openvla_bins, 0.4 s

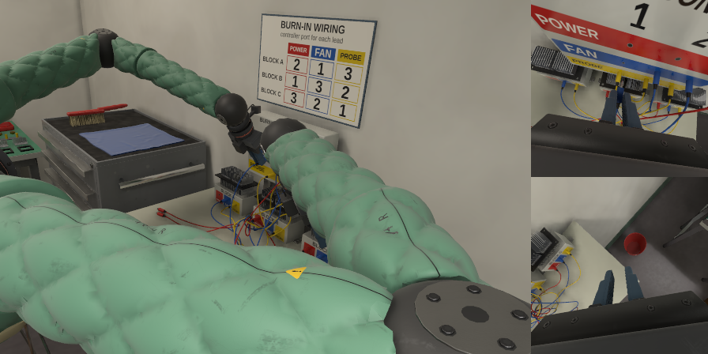R 109 117 739, 36 84 41, 13 39 -91, 20. L -19 -52 1172, 35 63 70, 70 32 -64, 11. Base. Camera 1476, 6 -92 -39

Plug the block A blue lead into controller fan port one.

128 128 128 128 128 128 47 136 129 134 128 130 129 1 128 128 128
